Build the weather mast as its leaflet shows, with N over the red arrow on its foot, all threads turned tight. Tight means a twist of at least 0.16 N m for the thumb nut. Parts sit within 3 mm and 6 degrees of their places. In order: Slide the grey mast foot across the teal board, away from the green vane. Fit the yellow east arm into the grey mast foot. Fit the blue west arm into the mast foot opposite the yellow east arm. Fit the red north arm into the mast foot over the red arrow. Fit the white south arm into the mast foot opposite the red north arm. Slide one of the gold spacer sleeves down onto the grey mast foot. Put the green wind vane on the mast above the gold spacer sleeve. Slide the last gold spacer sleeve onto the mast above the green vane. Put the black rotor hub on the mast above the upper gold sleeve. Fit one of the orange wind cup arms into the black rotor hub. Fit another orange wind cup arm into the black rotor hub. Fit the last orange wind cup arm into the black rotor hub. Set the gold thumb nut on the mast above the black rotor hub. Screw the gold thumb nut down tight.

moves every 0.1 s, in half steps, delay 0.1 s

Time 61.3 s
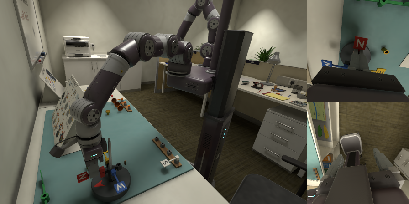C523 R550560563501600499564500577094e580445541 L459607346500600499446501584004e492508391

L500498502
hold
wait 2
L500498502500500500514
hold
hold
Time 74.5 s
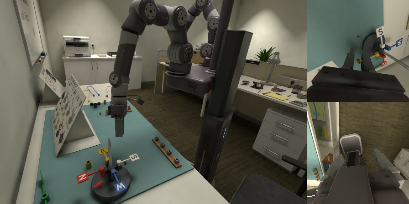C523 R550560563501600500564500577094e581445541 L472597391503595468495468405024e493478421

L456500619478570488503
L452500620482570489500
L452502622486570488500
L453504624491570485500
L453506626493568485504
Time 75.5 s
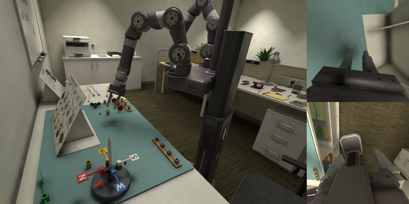C523 R550560563501600500564500577094e580445541 L446598457472588461407466489035e487484470

L452510628489570486500
L453510626488568488500
L451512626486568488504
L451512626484568491500
L449514627481570495500
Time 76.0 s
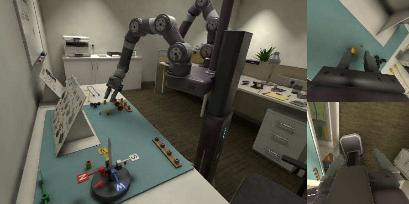C523 R550560563501600499564500577094e580445541 L431601496460587471419481556039e483491493

L449514625479568498500
L449516625478568500503
L453522614478562500500
L456530597480552502500
L466538559488534500500
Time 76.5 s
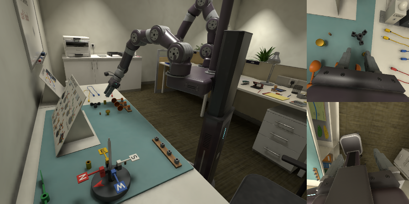C523 R550560563501600499564500577094e581445541 L420606525448583480459497591042e483503505

L477542520496516501500
L487530498
hold
L499502494500500500500
hold
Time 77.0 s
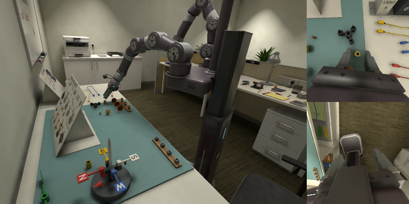C523 R550560563501600499564500577094e581445541 L416612530446582483469500595042e481514508

hold
hold
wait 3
L501498496
hold
L501498496
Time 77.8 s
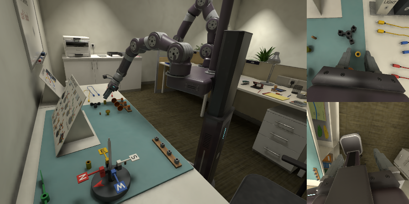C523 R550560563501600499564500577094e581445541 L416613530446582482469500595042e481514508

hold
hold
L498512500
L492526503
L492530501500500502500
L494524499
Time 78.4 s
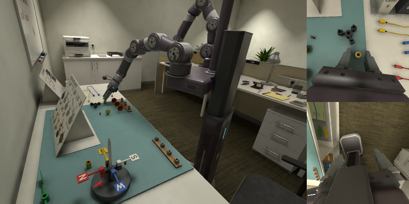C523 R550560563501600499564500577094e581445541 L415616530446582482469500595042e481518508

L495520497
L496516499
L498508498
hold
hold
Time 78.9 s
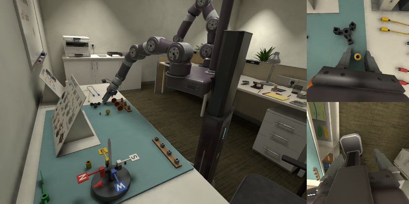C523 R550560563501600499564500577094e581445541 L413621530445582482469500595042e480524507

hold
hold
L502498500502500500460
L502498500502500500460
L502498498500500500473
hold
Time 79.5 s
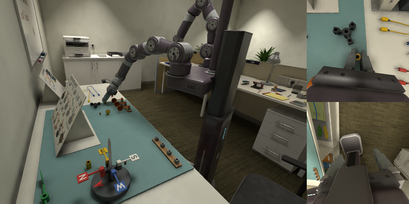C523 R550560563501600499564500577094e581445541 L413621530445582483469499595018e480524507

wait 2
L502474500
L503446495
L510428478506496497500
L518426452511490492500
L530436419518484485500
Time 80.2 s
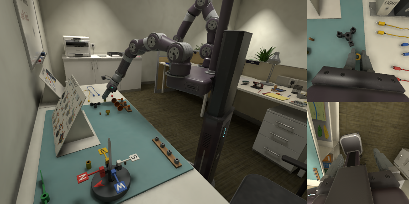C523 R550561563501600499564500577094e581445541 L414612528446582484468498595018e480513506

L540450395523480480500
L547456384527478479500
L546458380527478481500
L546458380524476484500
L546458382520476486500
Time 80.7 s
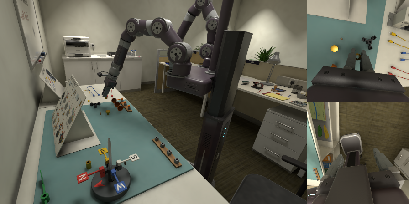C523 R550560563501600499564500577094e580445541 L423599502461592495452484587018e478487487

L546460382517476491500
L544460381513474494500
L544460379511474496500
L543460377508474499500
L543462377504472501500
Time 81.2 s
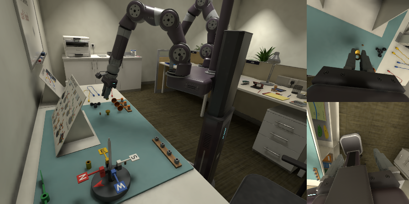C523 R550560563501600499564500577094e580445541 L434588471468595502434476571018e483472465

L543462377500472502500
L543464377496472503500
L541464375492472503500
L541464373490470504500
L543464373488470502500
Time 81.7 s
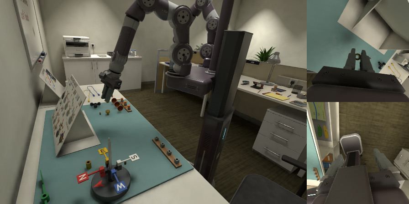C523 R550560563501600499564500577094e580445541 L444579439465594494419473552018e496464448

L542464371484470501500
L542464371482470499500
L544464368481470495500
L546466368479468494500
L546468368478466490500
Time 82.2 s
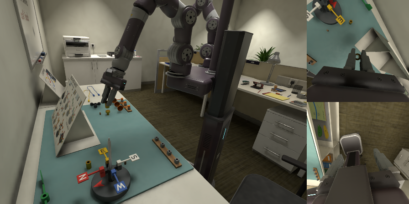C523 R550560563501600499564500577094e580445541 L455570405469592474408478533018e505459437

L546466368476466488500
L548466368475466484500
L548468372475468484500
L545480384477470486500
L540494402481474487500
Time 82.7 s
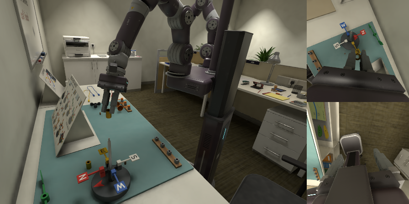C523 R550560563501600499564500577094e580445541 L467563371491586451400493507018e505459427

L524512441488484492500
L510526476
L503520495
L502508502
hold
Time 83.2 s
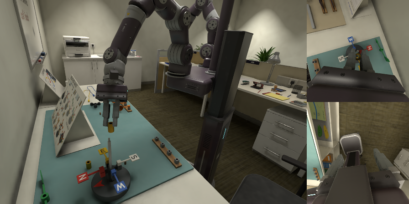C523 R550560563501600499564500577094e580445541 L472567357502582443400499495018e502465420

hold
hold
hold
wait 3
L503498504
L501498506
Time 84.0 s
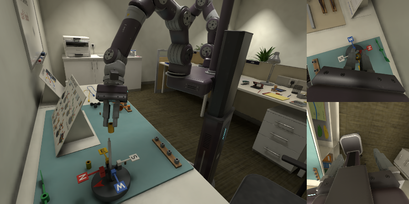C523 R550560563501600499564500577094e580445541 L472567357502582443400499495018e502466420

hold
hold
hold
L502498498
L503498493
L503500491498500498500
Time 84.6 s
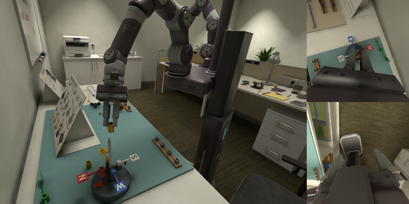C523 R550560563501600499564500577094e580445541 L472567357502582443400499495018e502466420

L501500492
L499500492
L500500490500498500500
L500500490
L500500490
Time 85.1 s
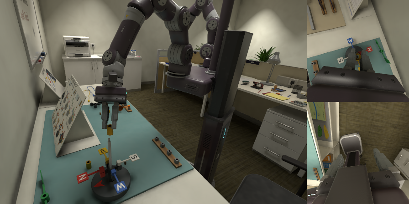C523 R550560563501600499564500577094e580445541 L472568355503582442400500495018e501467419

L501502492
L501502494
L501504494498500500500
L502506498
L502508500
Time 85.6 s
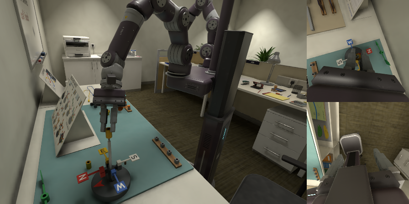C523 R550560563501600499564500577094e580445541 L471569352503581442400500494018e500468417

L502508502
L502508502
L500508502
L500510502
L502510502
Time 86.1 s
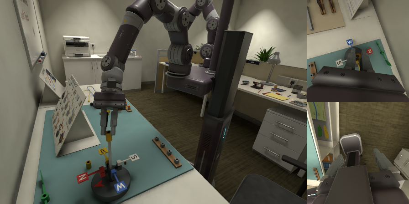C523 R550560563501600499564500577094e580445541 L471572352503581442400500494018e500471416

L502510502
L502514502
L500500500500500500500
L502500500502500500500
hold
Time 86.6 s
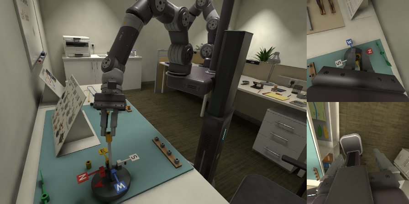C523 R550561563501600499564500577094e580445541 L471572352503580441400500494018e499472416

hold
hold
hold
L500496502
L501494504
